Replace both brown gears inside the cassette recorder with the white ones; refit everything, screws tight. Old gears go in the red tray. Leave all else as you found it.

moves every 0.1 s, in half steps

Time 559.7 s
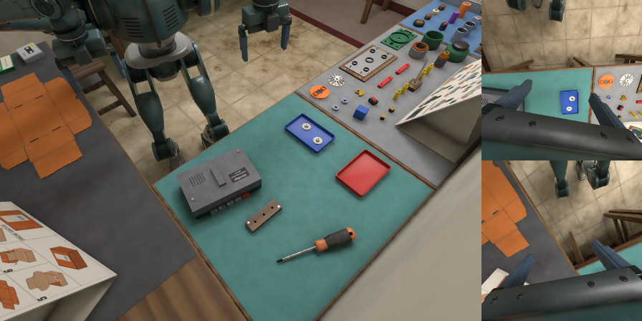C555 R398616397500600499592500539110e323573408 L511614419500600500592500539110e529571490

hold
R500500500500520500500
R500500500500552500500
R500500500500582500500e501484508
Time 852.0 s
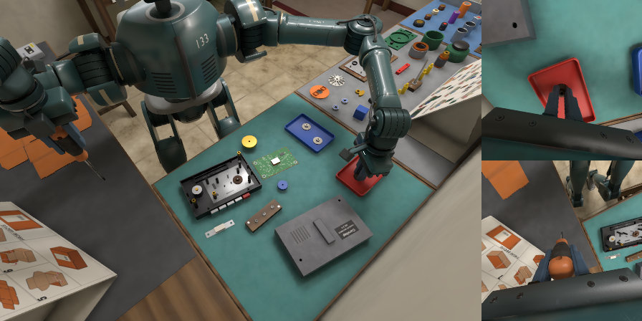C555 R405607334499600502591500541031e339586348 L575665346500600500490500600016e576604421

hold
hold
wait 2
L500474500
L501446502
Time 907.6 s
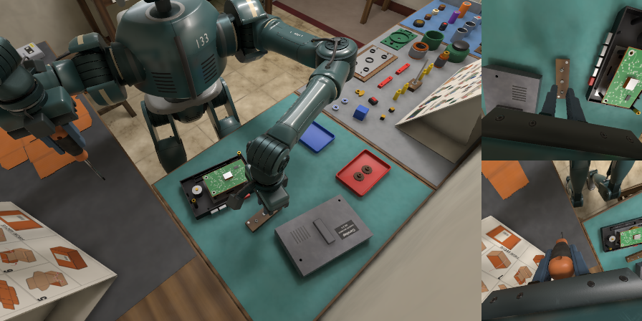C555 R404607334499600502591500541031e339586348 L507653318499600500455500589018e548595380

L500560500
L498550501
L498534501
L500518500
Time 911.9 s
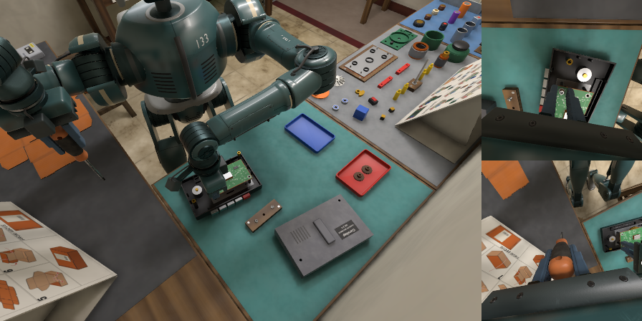C555 R404607334499600502591500541031e339586348 L474656331499600500455500589018e535594372

hold
hold
L504478499
R504500500500498500500 L509458496
R525500499500494500500 L531456492
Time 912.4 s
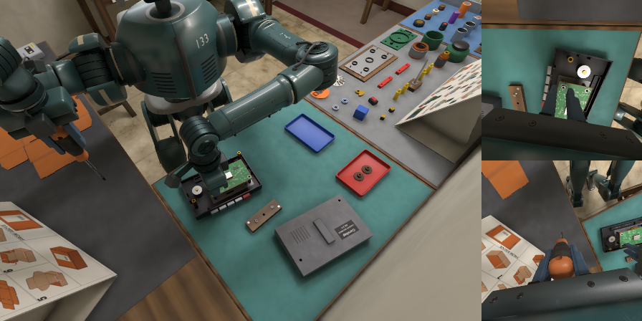C555 R405607334499600502591500542031e339586348 L475650330499600500455500589018e536592373

R552502495498486501500 L557472487
R583504492498480501500 L586482480
R604506492500474500500e576456452 L604488475
R613508493500472500500e588456451 L610490475
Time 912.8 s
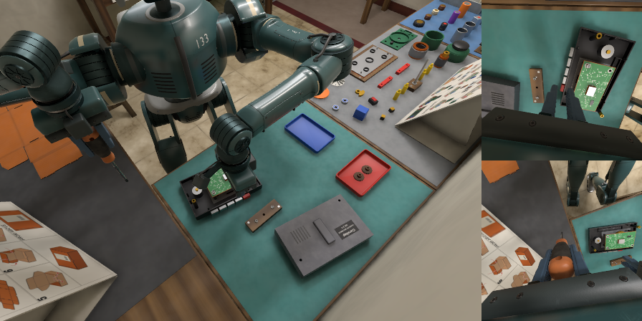C555 R423608333498600502583501556031e350579341 L493647326499600500455500589018e545591379

R615508492500470500500e596460455 L612492474
R612508491499470498500e600470460 L610490475
R612506491499472498500e602476465 L612490474
R612506491499472498500e606482470 L612490474
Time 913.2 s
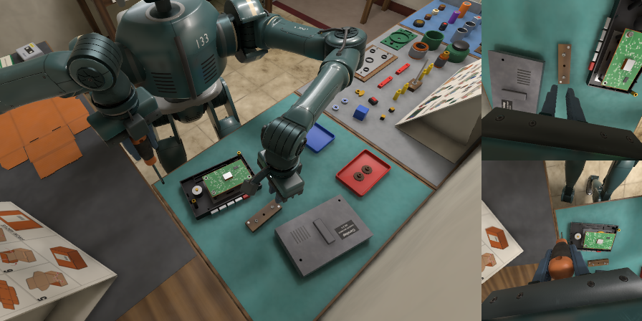C555 R447609332498600501570501572031e371572332 L517645321499600500455500589018e553592385

R614506491500472500500e608488476 L610490473
R614508491500470500500e611492483 L610490473
R606508492499472498500e602496491 L602492476
R586506495499478498500 L585492480
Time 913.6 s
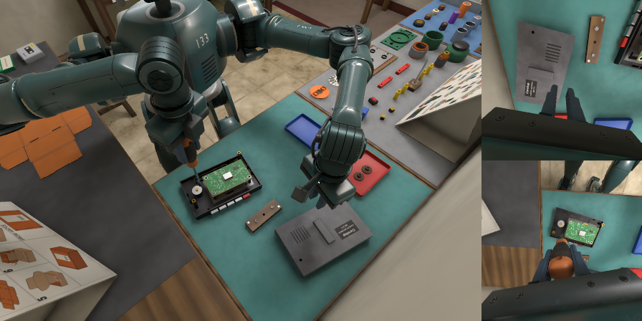C555 R469611331497600500554501584031e394570328 L539643316499600500455499589018e557592389

R558504495499486498500 L557494487
R529500497499492498500 L529496493
R510498498 L509500496
hold
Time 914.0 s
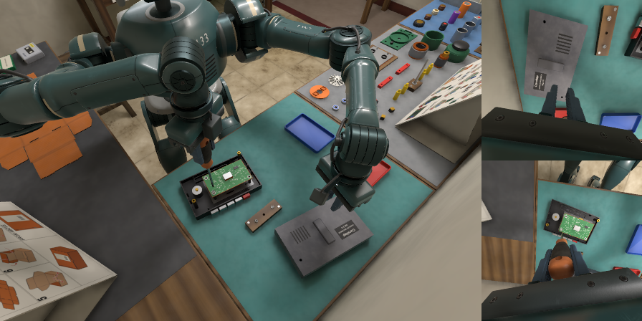C555 R475611331498600500549501587031e402571328 L544642315499600500455500589018e557593389

hold
R497512497501500502500
R497524497
R497528497
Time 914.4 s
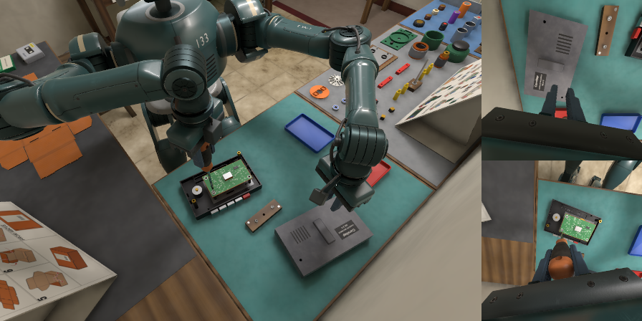C555 R475615330497600500549501587031e402572328 L544643315500600500455500589018e557593389

R500524500
R500522500
R500520500502506499500
R499512498500534500500
